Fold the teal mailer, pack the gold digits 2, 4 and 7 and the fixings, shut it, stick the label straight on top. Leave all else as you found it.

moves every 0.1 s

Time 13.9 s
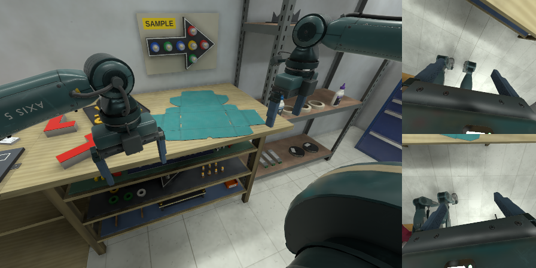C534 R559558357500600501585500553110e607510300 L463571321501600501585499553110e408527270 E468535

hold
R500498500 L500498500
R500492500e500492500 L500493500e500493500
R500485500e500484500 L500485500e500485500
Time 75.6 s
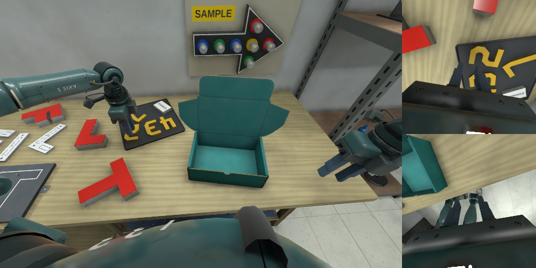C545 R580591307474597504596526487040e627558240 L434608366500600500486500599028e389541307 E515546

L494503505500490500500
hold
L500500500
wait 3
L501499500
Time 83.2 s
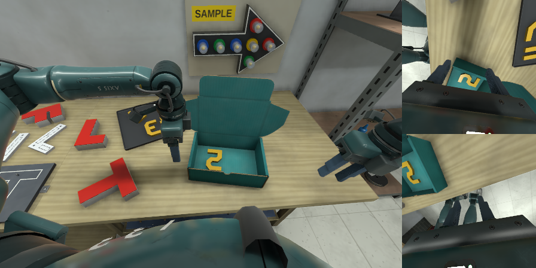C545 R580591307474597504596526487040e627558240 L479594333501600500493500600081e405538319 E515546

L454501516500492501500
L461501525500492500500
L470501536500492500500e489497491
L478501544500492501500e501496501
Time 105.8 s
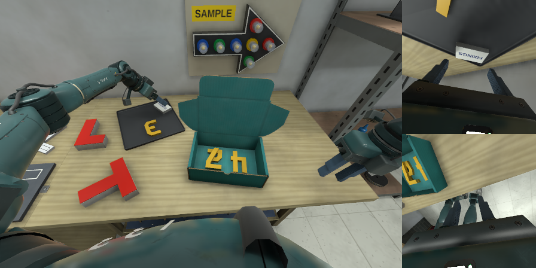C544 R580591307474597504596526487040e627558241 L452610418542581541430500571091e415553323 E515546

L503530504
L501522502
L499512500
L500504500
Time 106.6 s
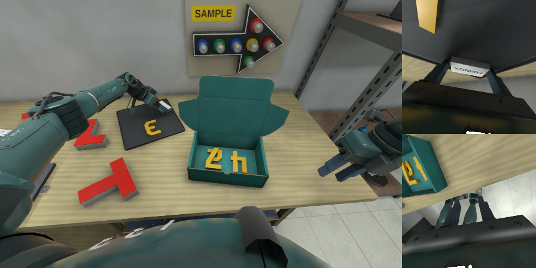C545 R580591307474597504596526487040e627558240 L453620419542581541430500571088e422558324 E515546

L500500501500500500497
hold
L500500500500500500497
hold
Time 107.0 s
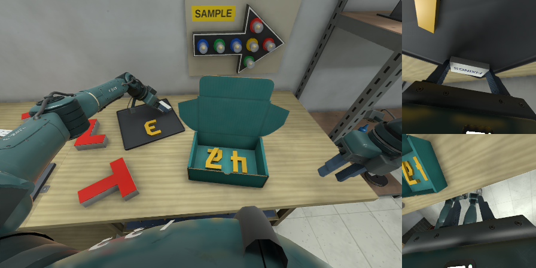C545 R580591307474597504596526487040e627558240 L453620419542581541430500571082e422558324 E515546

L500500500500500500497
hold
L500500500500500500497
hold
hold
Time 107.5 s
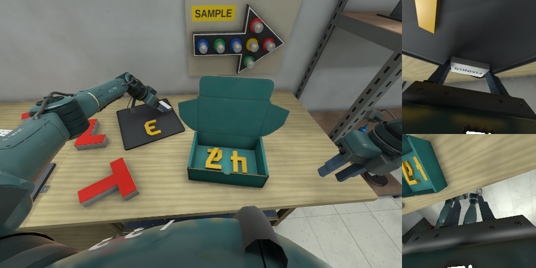C545 R580591307474597504596526487040e627558240 L453620419542581541430500571079e422558324 E515546

L500500500
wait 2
L500478500
L500458498
L501454490500501500500
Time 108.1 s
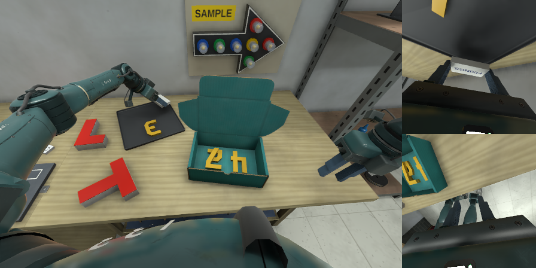C545 R580591307474597504596526487040e627558241 L453609418542581541430500571079e417553323 E515546

L503465480500503501500
L503478466499506501500
L504487454498509501500
L506492448498510502500
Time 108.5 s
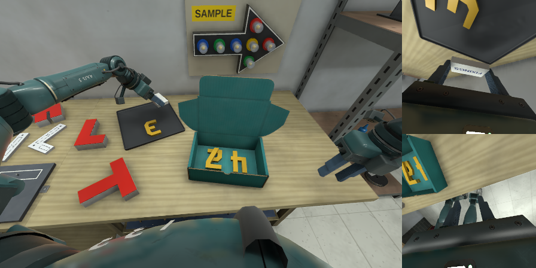C545 R580591307474597504596526487040e627558240 L454600402544582536437499578079e401547316 E515546

L507493447499510502500
L506494446499510501500
L506495446498510501500e474490475
L506495446498510502500
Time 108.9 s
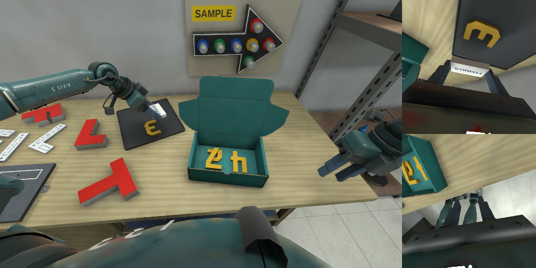C545 R580591307474597504596526487040e627558240 L456598382546584530447499585079e387544305 E515546

L506494446498511502500
L507495446498511501500
L509495448498510501500
L515495451498510502500
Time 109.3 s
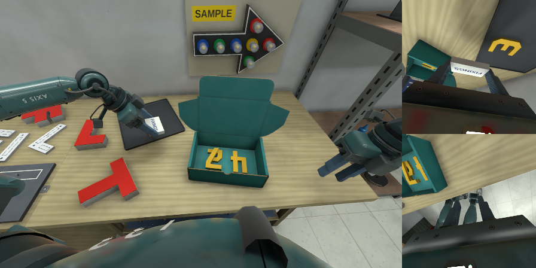C545 R580591307474597504596526487040e627559240 L460595356547586520462499592079e379541294 E515546

L522497456498510502500
L530499463499510502500
L538500469499510502500
L544500478499510502500e521504529
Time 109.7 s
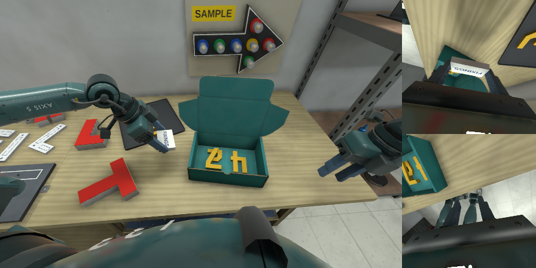C545 R580591307474597504596526487040e627559241 L474595340546588512476500597079e381541297 E515546

L548499488499510502500e528504536
L551500494499509502500e535505539
L552500498500509502500
L552500499500509502500
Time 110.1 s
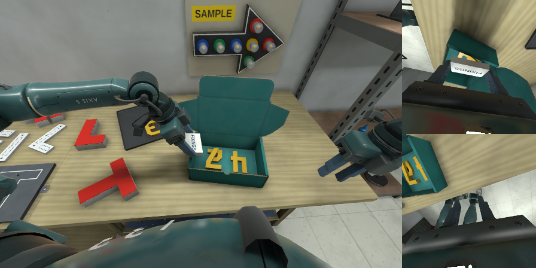C545 R580591307474597504596526487040e627558240 L496595338545589505490500599079e396543313 E515546

L552500500500509501500
L552500499500509501500
L552499499500509502500
L551500499500509502500
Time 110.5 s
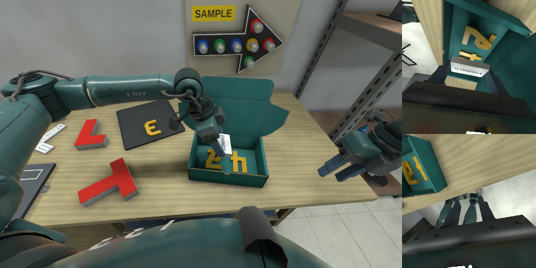C545 R580591307474597504596526487040e627559240 L519595337542591498504500600079e418546325 E515546

L549503499500509502500
L536515499500507501500e538504508
L522528500500504500500
L509540500
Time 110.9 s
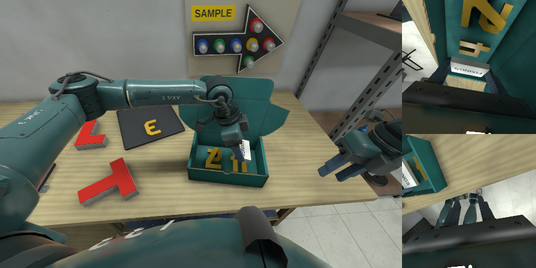C545 R580591307474597504596526487040e627558241 L533603337540591494513501599079e435548329 E515546

L503544500
L500538500501500500500
L499525500
L499512500
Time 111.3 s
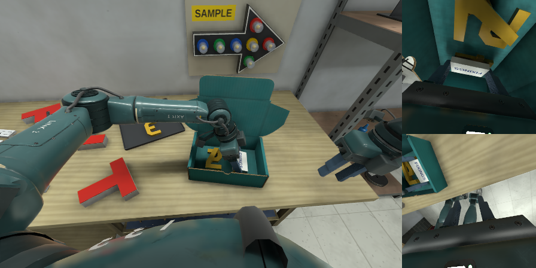C545 R580591307474597504596526487040e627558241 L533617337540591495513500599079e437556327 E515546

hold
L499503500
hold
R500499501501499500490 L499502500500500501510
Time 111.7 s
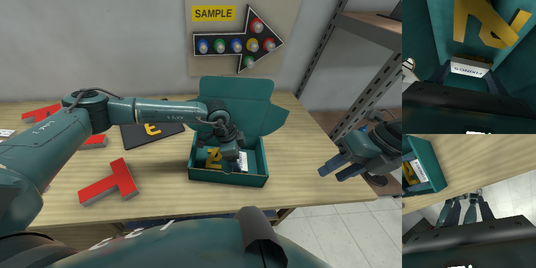C544 R580591307474597504596526487040e627558241 L533617337541591495513500599079e436556327 E515546

R497496505505494502500
R494492509509490505500
R492491511511487506500
R492491511511487505500 L500498500
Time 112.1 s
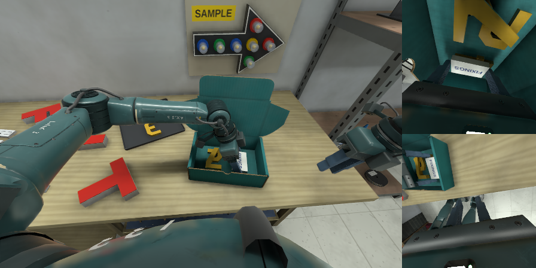C544 R578588310468594511595532503030e627559240 L533617337541591495513500599081e437556327 E515546

R492490511511487505500 L500480500
R492489511511487506500 L499459500500500500460
R491489510511487506500 L495453500500500499460
R491490510512487505500 L488458500500500498460
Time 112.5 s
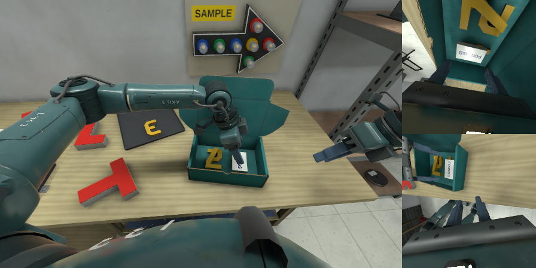C545 R574583315457588520588537530030e626560240 L531601337541591495513499599074e434550328 E515546

R492490511512487505500 L473470501499500497464
R492490511511486506500 L459480502499500495500
R491490510511487506500 L453487502499500493500
R491489510511487505500 L453487502499500493500
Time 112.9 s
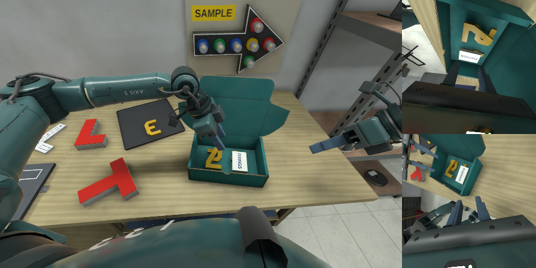C545 R570578320445580524577536553030e626562241 L514593338549587495512499599043e416547324 E515546

R492489509511487505500 L453486502498500494500
R492489510512487506500 L453486502498501494500e454493473
R492490509511487506500 L454487505499501494500e458493471
R492490509511487505500 L456486510499500494500e463492471
